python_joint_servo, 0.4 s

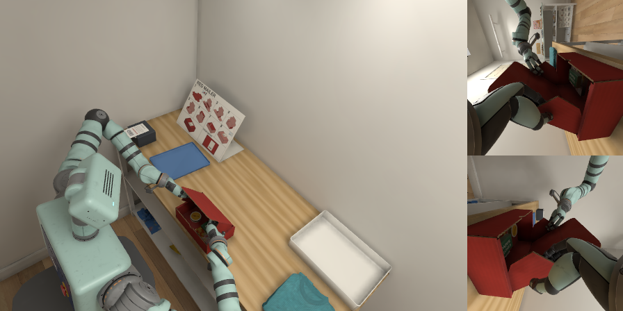R joints 40 64 -42 127 56 -30 -22, 481 -100 939, 73 24 -64, -7 96 28, 37, tips 13 15 104, 18 64 105, 3 64 105. L joints 97 75 -113 131 -30 -30 84, 477 114 939, 74 -18 -64, 1 96 -26, 0, tips 11 -36 102, 17 -44 103, 3 -47 105. Torso joints 219. Base. Camera 14 -565 2012, 51 49 -70, 76 -64 11
right.servo_j([0.703, 1.110, -0.738, 2.224, 0.972, -0.524, -0.378])
right.gripper.move(0.037)
right.move_thumb(0.013, 0.015, 0.104)
right.move_index(0.018, 0.064, 0.105)
right.move_middle(0.003, 0.064, 0.105)
left.servo_j([1.694, 1.315, -1.972, 2.283, -0.520, -0.524, 1.461])
left.gripper.move(0.000)
left.move_thumb(0.011, -0.036, 0.102)
left.move_index(0.017, -0.044, 0.103)
left.move_middle(0.003, -0.047, 0.105)
torso.move(0.219)
base.move(0.000, 0.000, 0.000)

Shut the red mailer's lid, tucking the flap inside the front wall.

right.servo_j([0.997, 1.352, -1.146, 2.216, 1.110, 0.026, -0.654])
right.gripper.move(0.036)
left.servo_j([1.693, 1.314, -1.971, 2.280, -0.521, -0.523, 1.462])
left.move_thumb(0.018, -0.060, 0.089)
left.move_index(0.016, -0.029, 0.095)
left.move_middle(0.004, -0.036, 0.099)
